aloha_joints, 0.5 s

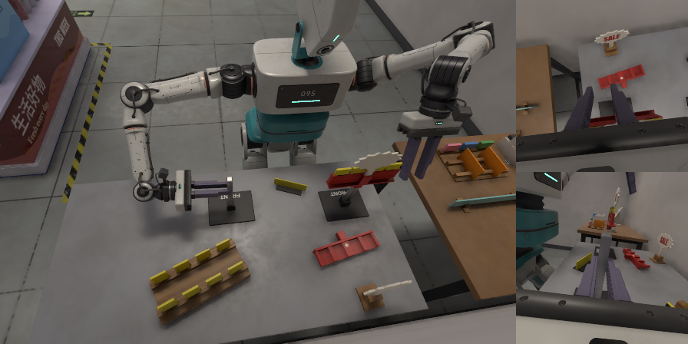R joints 83 84 -113 89 -2 83 -119, 360 -287 910, 0 100 -9, 100 0 0, 17. L joints 148 40 -117 101 -66 81 -127, 489 199 1117, 42 0 -91, 0 -100 0, 35. Torso joints 272. Base. Camera 807 -293 1676, -54 13 -83, 14 99 6
[2.583, 0.701, -2.043, 1.765, -1.158, 1.420, -2.215, 0.27, 1.452, 1.470, -1.971, 1.558, -0.043, 1.443, -2.080, 0.13, 0.272, 0.000, 0.000, 0.000]

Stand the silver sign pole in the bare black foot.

[2.583, 0.702, -2.043, 1.765, -1.158, 1.420, -2.215, 0.27, 1.388, 1.423, -1.990, 1.507, -0.017, 1.447, -2.164, 0.33, 0.272, 0.000, 0.000, 0.000]
